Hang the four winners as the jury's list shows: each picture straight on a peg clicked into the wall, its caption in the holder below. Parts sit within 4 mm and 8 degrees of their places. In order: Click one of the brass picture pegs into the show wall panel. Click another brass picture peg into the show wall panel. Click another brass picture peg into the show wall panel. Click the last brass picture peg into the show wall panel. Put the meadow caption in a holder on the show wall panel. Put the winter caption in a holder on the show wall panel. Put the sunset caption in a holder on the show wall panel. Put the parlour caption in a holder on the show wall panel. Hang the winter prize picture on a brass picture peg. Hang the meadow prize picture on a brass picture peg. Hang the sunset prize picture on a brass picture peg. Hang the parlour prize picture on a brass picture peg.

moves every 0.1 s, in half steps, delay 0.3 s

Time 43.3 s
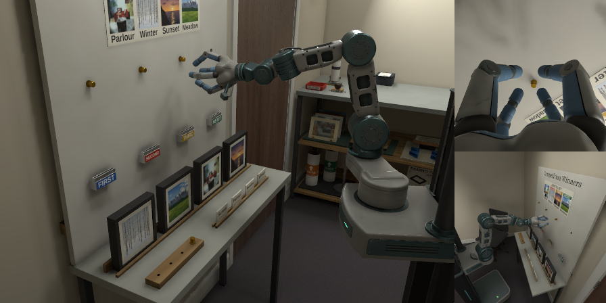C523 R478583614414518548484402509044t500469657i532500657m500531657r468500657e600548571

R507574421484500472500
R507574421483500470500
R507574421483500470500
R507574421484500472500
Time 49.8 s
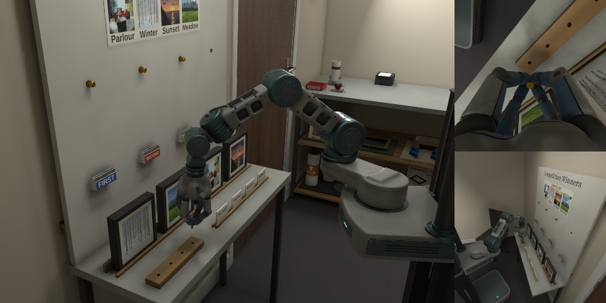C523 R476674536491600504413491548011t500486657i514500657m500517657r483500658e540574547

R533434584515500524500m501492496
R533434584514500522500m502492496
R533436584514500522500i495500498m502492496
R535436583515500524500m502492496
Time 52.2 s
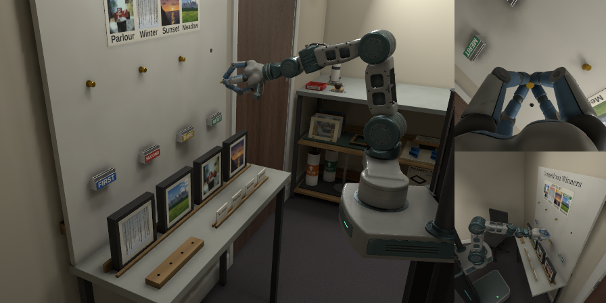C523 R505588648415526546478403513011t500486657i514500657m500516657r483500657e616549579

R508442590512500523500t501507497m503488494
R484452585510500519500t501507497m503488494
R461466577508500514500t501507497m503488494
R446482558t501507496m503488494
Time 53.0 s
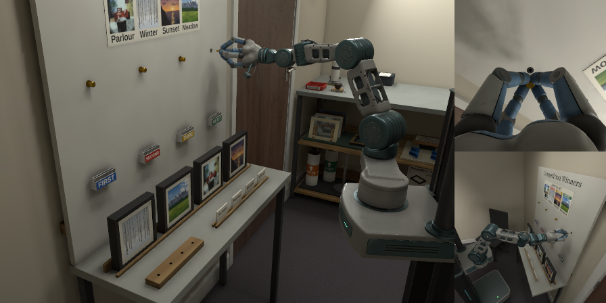C523 R499570680412500548500400500010t500487657i513500657m500516657r483500657e606557597

Rt501504498i494500497m503492496r509500495
Rt501504498m503492496
Rt501504498m503492496
Rt501504498m503492496
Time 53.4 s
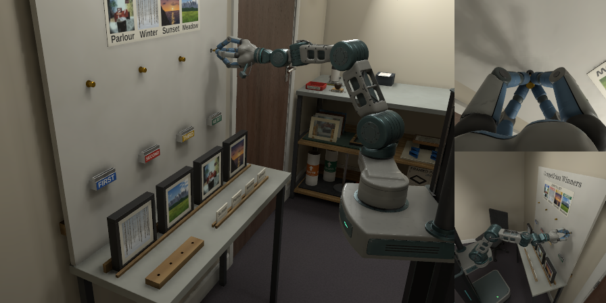C523 R496570681412499548501400500011t500486656i513500657m500516657r483500657e602559599

R496500500501502502500t501504498m503492496
R489502500502504504500t501504498m503492496
R487502501t501504498m503492496
R489502505t501505498m503492496
R492500506500502500500t501505498m503492496
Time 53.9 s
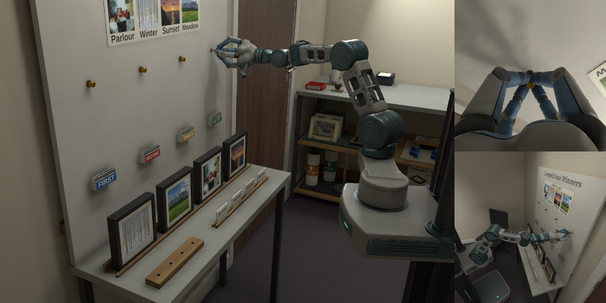C523 R496570681413499548501400499011t500486656i513500657m500516657r483500657e602559599

R491500504t501504498m503492496
R491498504t501504498m503492496
R490498507t501505497m503490495r511500495
R489500505t501506497i492500496m503489494r512500494
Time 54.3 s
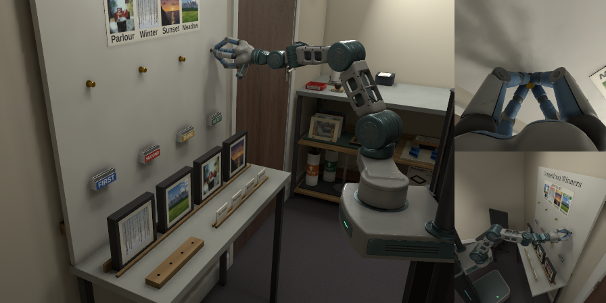C523 R494571682413498550502400499011t500486657i513500657m500516657r483500657e600560600

R498502501t501507497i491500496m503488494r513500494
R502500499t501506497m503488494
Rt501507497m503488494
Rt501507497m503488494
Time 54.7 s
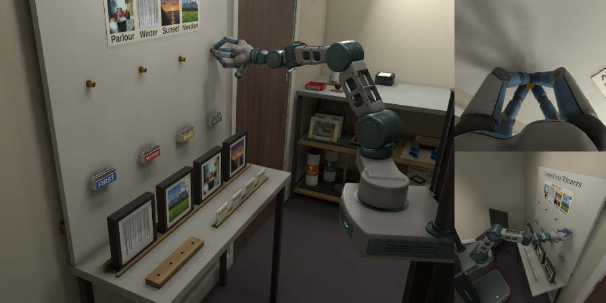C523 R492570682413498550502400499011t500487656i513500656m500516657r483500657e598560600

R502500499t501507497m503488494
Rt501507497m503488494
Rt501506497i492500496m503489495r512500494
R494500501t501511494i484500491m504480489r522499488
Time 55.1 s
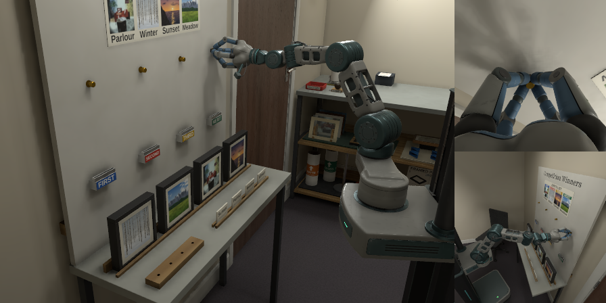C523 R492570682413498550502400499011t500487657i513500657m500516657r483500657e598560600

R482502503t501518488i474500483m503470480r531500479
R472504505t501521487i471500480m503467477r535500476
R467506503t501523485i468500476m503463472r538500471
R464508502t501524483i465500472m503460468r541500467
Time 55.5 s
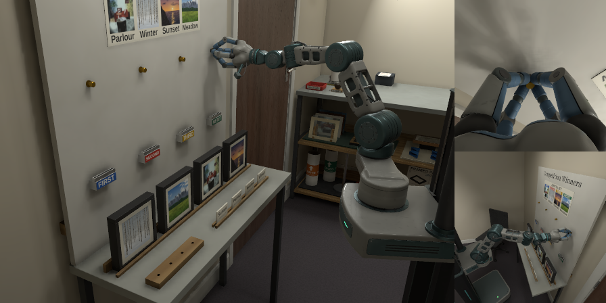C523 R492570682413498550502400499010t500487656i513500656m500516657r484500657e598560600

R466508502t500526482i462500468m500459467r542500466
R467508499
R466508497m500460468
R473506498
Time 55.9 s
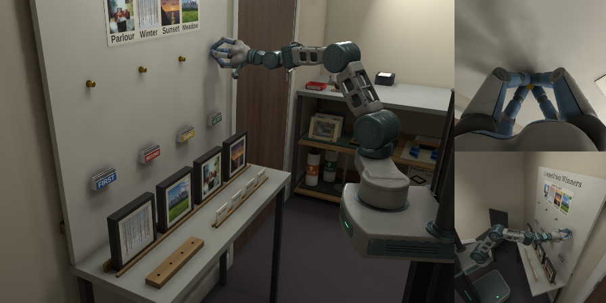C523 R490571683414497551503400499008t500488655i511500655m500515656r484500657e596561601

R486502497499496498500
R495500498
R501500497
R504498498
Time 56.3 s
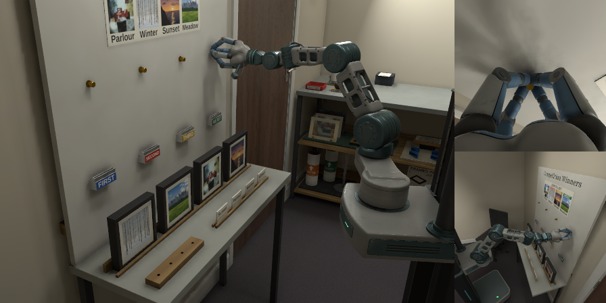C523 R490571683414497551503400499008t500488655i511500655m500516656r484500657e595561601

R503498497
R503498497
R504498498
hold
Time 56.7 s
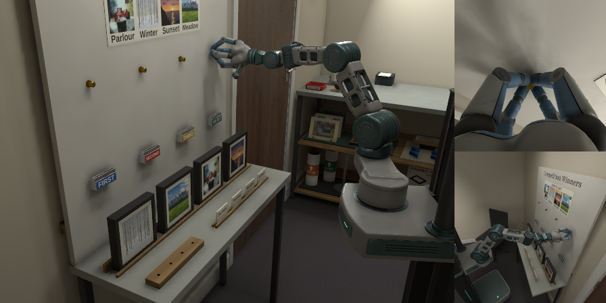C523 R490571683413498550502400499008t500488655i511500655m500516656r484500657e597561601

hold
R502500499t500519489i472500480m500469480r532500479
Rt500506497i491500495m500490495r510500495
R502500499t500499500i501500500m500501500r499500500
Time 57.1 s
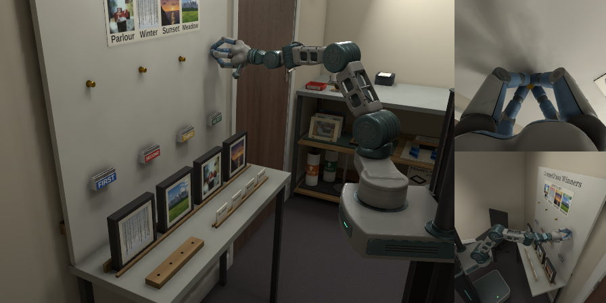C523 R490571683413498550502400499008t500488655i511500655m500516656r484500657e597561601

R502500499t500497500i503500500m500503500r497500500
R507500495t500495500i506500500m500505500r495500500
R516502491499500498500t500483500i517500500m500516499r485500499
R529510481497500493500t500484501i516500501m500515500r487500500
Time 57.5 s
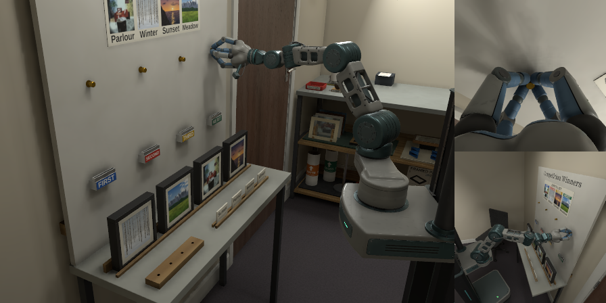C523 R491571683413498550502400499012t500486656i514500656m500518657r482500657e597561601

R541522474491498484500t500489501m500509500r491500500
R556530468486498478500m500502501
R563534464485498474500
R560534468486498473500
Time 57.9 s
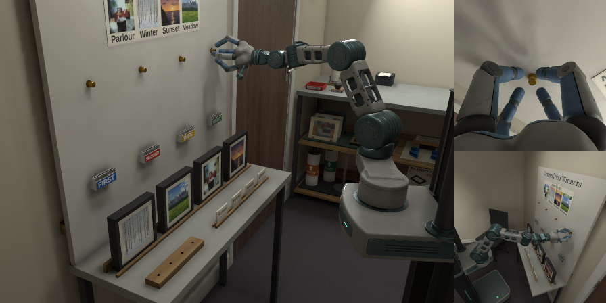C523 R495572681413502550499400501042t500471657i529500657m500531657r470500657e600559599

R549530473488496477500
R528518484
hold
R499502498499500498500
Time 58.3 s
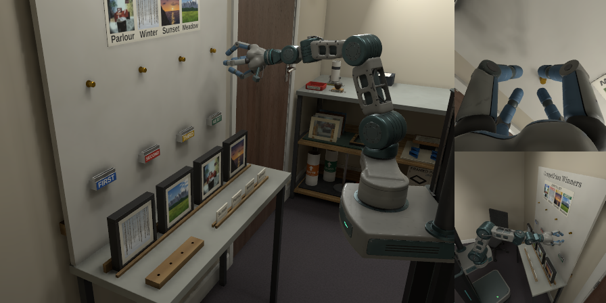C523 R508580674415521548481402510044t500469657i532500657m500532658r468500657e610554592

R498500501
hold
Rt500496502i505500502m500503501r495500502
Rt500482505i524500505m500518504r478500505
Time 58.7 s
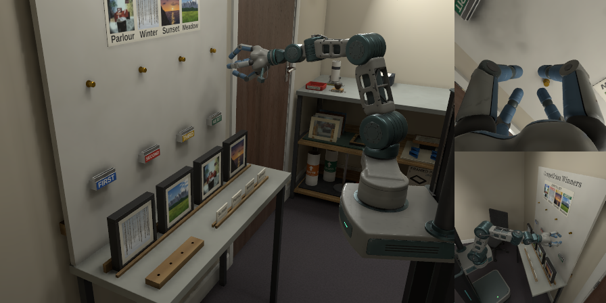C523 R510582673415526546477403512044t500469657i532500657m500532658r468500657e612552590

Rt500463505i554500502m500540505r447500502
Rt500452500i576500486m500553500r423500486
Rt500457495i562500482m500545495r438500482
Rt500474495m500527494
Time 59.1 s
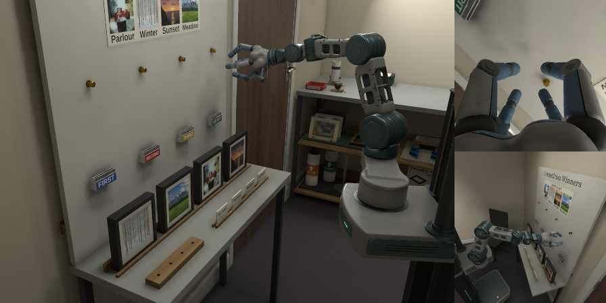C523 R510582673415526546477403512065t500457661i545500661m500541660r456500661e612552591

Ri516500490r485500491
Ri512500490r490500493
Rr491500493
Rt500509501i486500509m500497500r511500508
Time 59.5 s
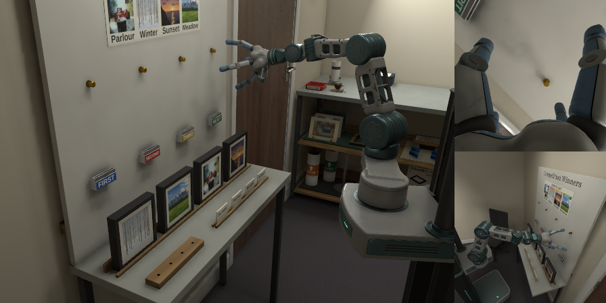C523 R510582673415526546477403512160t500408658i614500646m500591658r387500646e612552591

Rt500528506m500477506r510500508
Rt500537506i480500513r516500511
Rt500535502i481500510m500477505r511500507
Rt500525497i484500507m500477502
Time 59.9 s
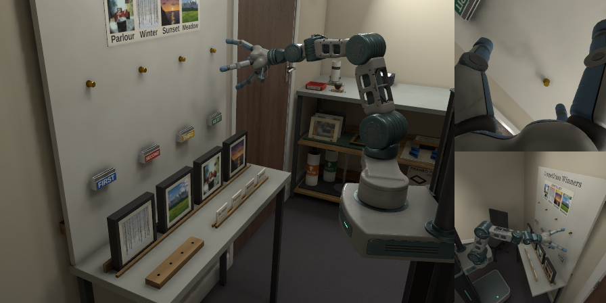C523 R510582673415526546477403512159t500413659i615500645m500591658r384500645e612552591

Rt500517495i488500505m500477501r507500504
Rt500511495i491500503m500477500r506500502
Ri492500502m500477498
Ri493500501m500478497r504500501
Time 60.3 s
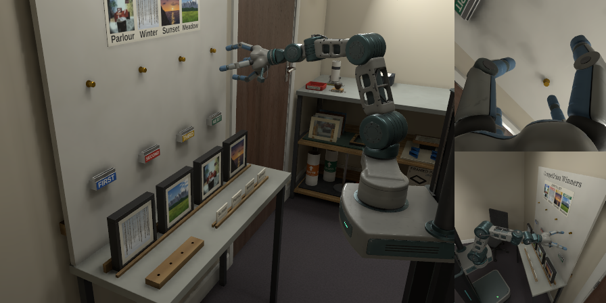C523 R510582673415526546477403512088t500454661i593500657m500561664r397500654e612552591

Rt500501500i494500501m500478495r508500503
Ri494500500m500478493r509500503
Ri493500500m500479492r508500502
Ri493500500m500480491r507500501
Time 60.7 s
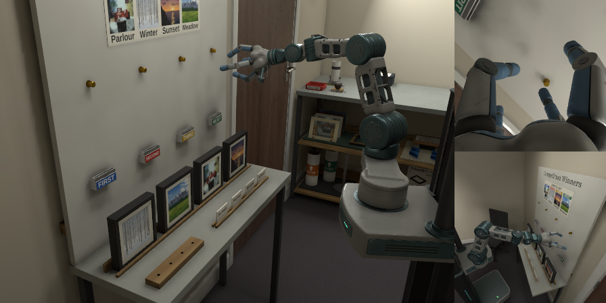C523 R510582673415526546477403512052t500463657i584500660m500534662r403500656e612552591

R501504497499500498500i493500500m500481489r507500501
R503526486495500493500i493500500m500482488r508500501
R505552470493500488500i493500499m500483487r508500501
R508572457490500482500i493500499m500484486r508500501
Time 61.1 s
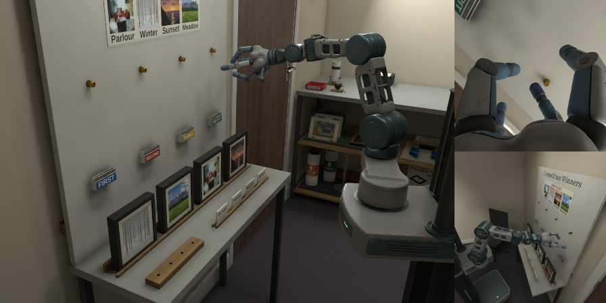C523 R510582673415526546477403512027t500463658i576500660m500509653r414500659e612552591

R510582452488500477500i493500499m500485485r508500500
R511588450487500475500i493500499m500487485r507500500
R511590450487500475500i494500499m500491487r507500499e502500488
R511590450486500478500m500494490r507500499
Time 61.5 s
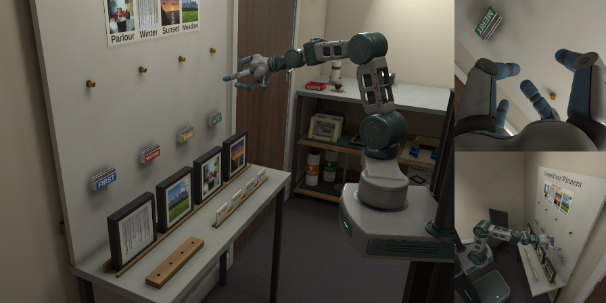C523 R512596665419539544466408519004t500463658i566500659m500486635r424500660e613551587

R514588451486500478500m500497491r507500499
R511588450489500479500m500498492r507500499
R511588450490500481500m500499493r507500498
R516588450491500484500m500499493
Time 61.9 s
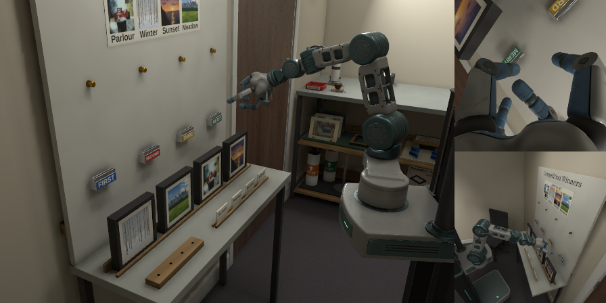C523 R515613656426554540453416526000t500463658i561500658m500477622r432500659e613551585

R517588449493500488500m500499493r503500499
R521588448494500492500m500500493
R526586448498500494500m500500493
R527586447m500500493
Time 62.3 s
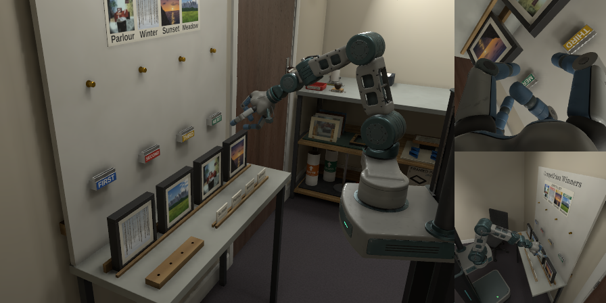C523 R518634643434566536442425532000t500463658i561500658m500475612r440500657e609551584

R526586448m500501493
R526586448m500501493
R525588450m500501495e459530511
R519592464m500500497
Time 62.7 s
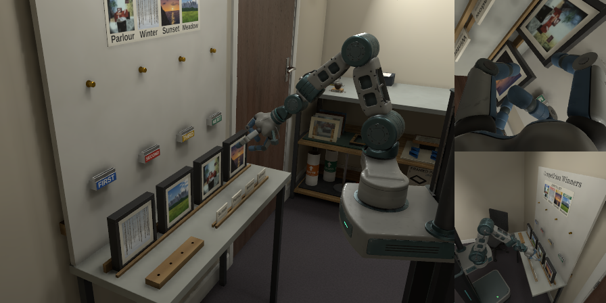C523 R523652633436568536441426532000t500463658i561500658m500476604r440500657e604553584

R512592477
R504580490m500500499
R501560497
R502532499
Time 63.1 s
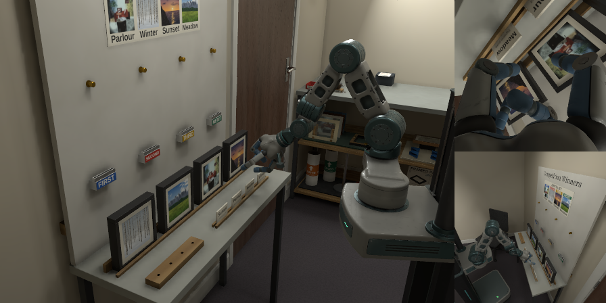C523 R527669625436568536441426532000t500463658i561500658m500476599r440500657e597558587

hold
hold
hold
hold
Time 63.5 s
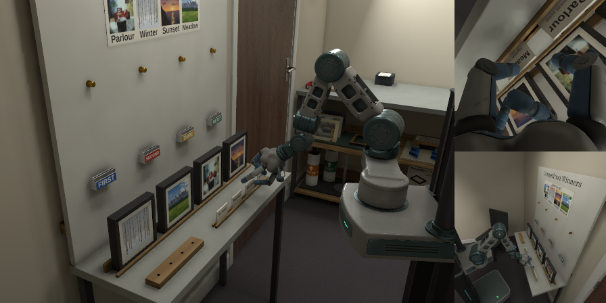C523 R528680624436568535441426532000t500463658i561500658m500476598r440500657e587566591

R498522501
R499542503
R499550503
R498542501
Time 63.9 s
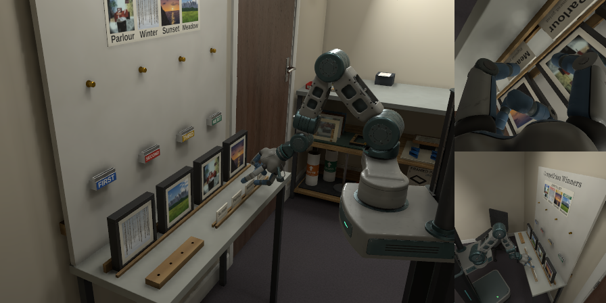C523 R528680624436568535441426532000t500463658i561500658m500476598r440500657e587566591

R499530498
R500518500
R500508500
hold
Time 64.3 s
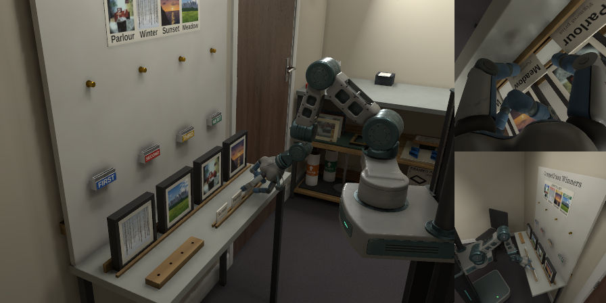C523 R527689624436568535440427532000t500463658i561500658m500476598r440500657e581574595

R500500500
hold
hold
Ri482500500r516500500
hold
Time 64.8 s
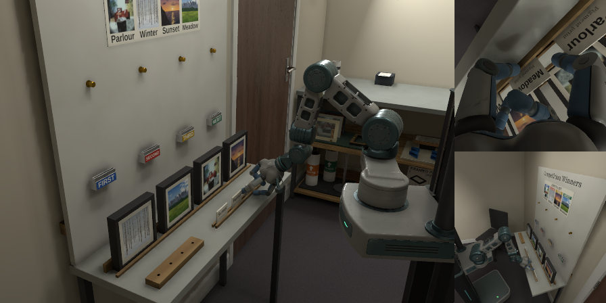C523 R527691624436568535440427532000t500463658i561500658m500476598r440500657e580576596

Ri482500499r516500500
Ri490500499r511500500
Ri490500499r512500500
Ri486500498r516500498
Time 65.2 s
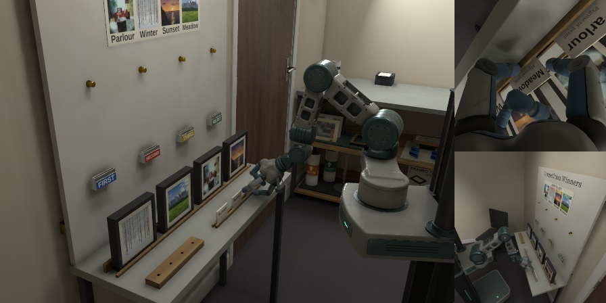C523 R527691624436568535440427532000t500463658i546500658m500476598r452500658e580576596

Rr515500498
hold
hold
R500480500
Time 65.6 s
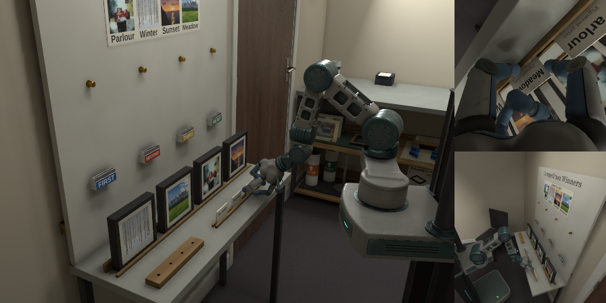C523 R527691625436568535440427532000t500463658i545500659m500476598r455500659e580576596

R500458500
R498432501
R496416502
R494402507
R493394514e581438461
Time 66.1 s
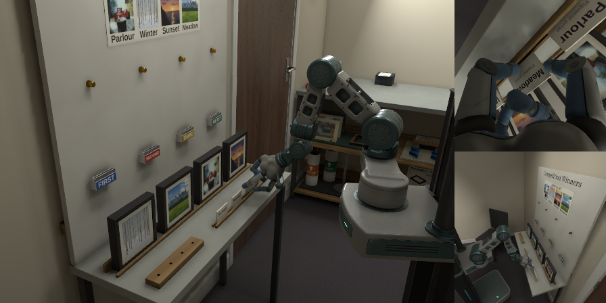C523 R527683625436568535440427532000t500463658i545500659m500476598r455500659e584569593

R487394530
R482398545
R478406555
R476408560
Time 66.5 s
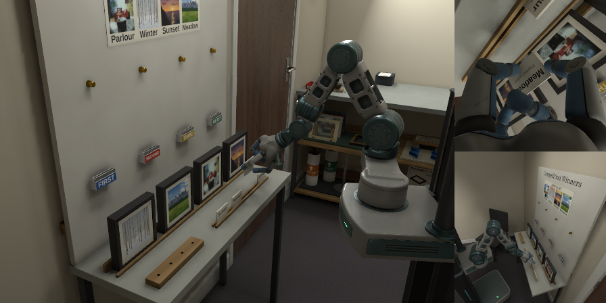C523 R526664627436568535440427533000t500463658i545500659m500476598r455500659e596558587

R477408562
R473410564
R466418569
R460426574
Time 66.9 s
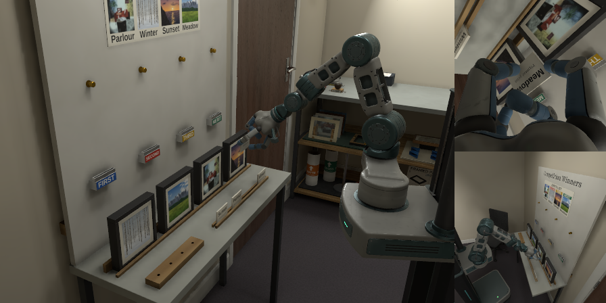C523 R522644638436568535440427533000t500463658i545500659m500476598r455500659e607552584

R454438581
R447448586
R442458588
R439466587
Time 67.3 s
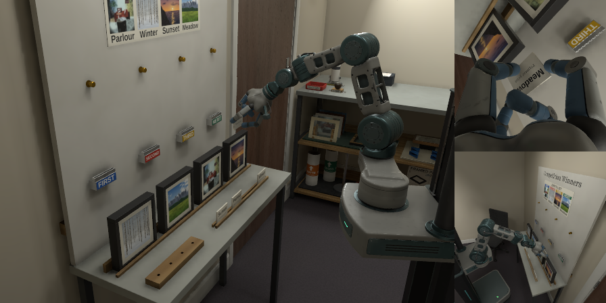C523 R514628653436568535440427533000t500463658i545500659m500476598r455500659e606552587

R440470584
R442474579e443554559
R452494562
R465516541
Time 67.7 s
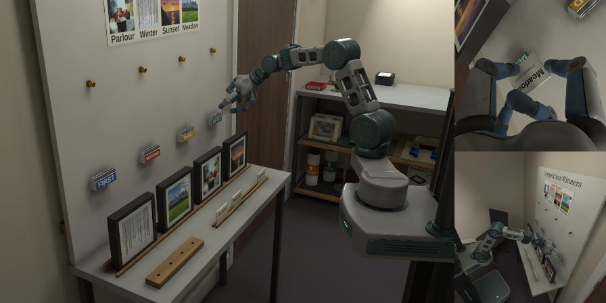C523 R501619673436569535440427533000t500463658i545500659m500476598r455500659e592560601

R476530519
R488534507
R497522503
hold
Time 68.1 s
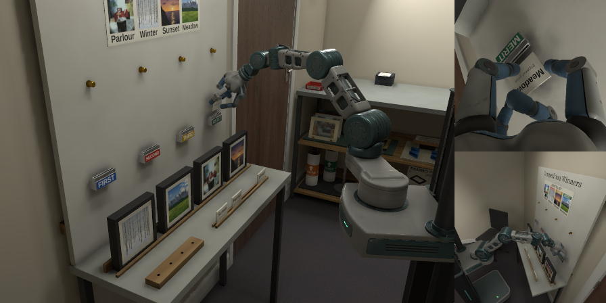C523 R492621683436568535440427533000t500463658i545500659m500476598r455500659e583569608

hold
R499500498
hold
R500502500
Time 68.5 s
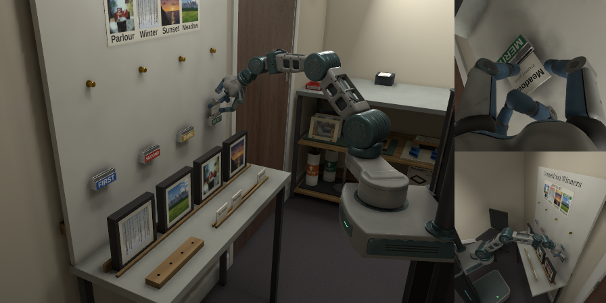C523 R492624683436568535440427533000t500463658i545500659m500476598r455500659e583570609

R500506500500502500500
R500508500
R500508500
R500506500
R500506500
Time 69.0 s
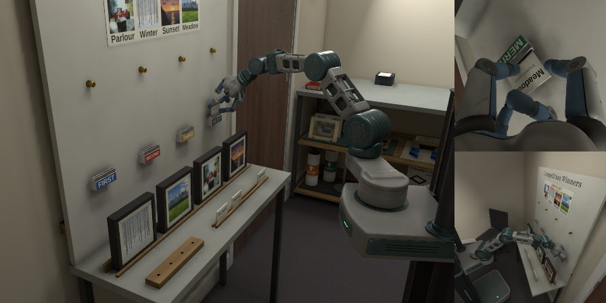C523 R492624683436568536441427533000t500463658i545500659m500476598r455500659e583570609

R500506500
R500508500
R500510500
R500512500
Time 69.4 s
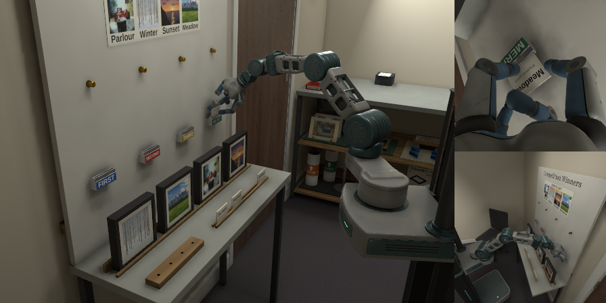C523 R492626683436568536441427533000t500463658i545500659m500476598r455500659e583570609

R500508500
hold
hold
Ri518500500r481500500
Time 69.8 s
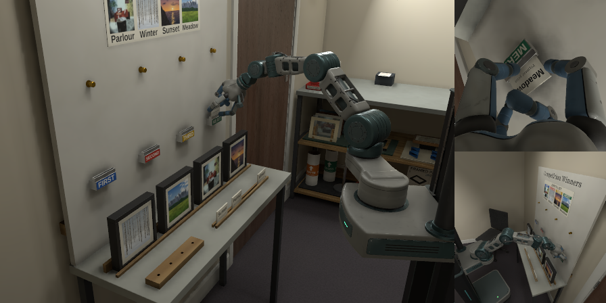C523 R492628683436568536441427533000t500463658i545500659m500476598r455500659e583571609

Ri521500500r479500500
Ri522500500r478500500
Ri510500499r491500498
Ri499500499r501500498
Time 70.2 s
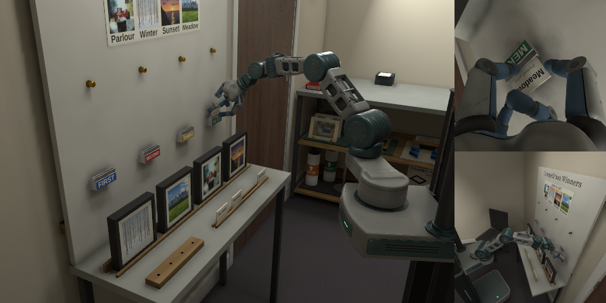C523 R492628683436568536441427533000t500463658i547500659m500476598r454500660e583571609

Ri494500499r505500498
Ri495500499
Ri497500499
Rr501500500
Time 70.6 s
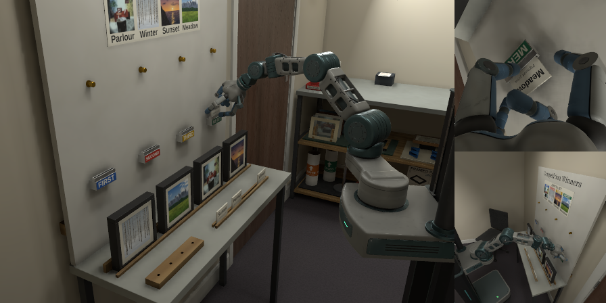C523 R492629683436568536441427533000t500463658i565500659m500476598r436500659e583571609

hold
hold
hold
R522478486
